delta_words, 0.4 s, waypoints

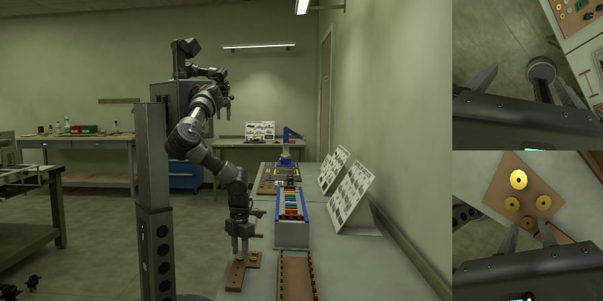R 40 564 1212, 0 100 0, 66 0 -75, 39. L -20 127 2283, 0 100 0, 54 0 -84, 110. Base. Camera 605, 0 15 99, 100 2 0

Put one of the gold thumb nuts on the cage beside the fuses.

R left 1 down 18 L right 0 B500500500
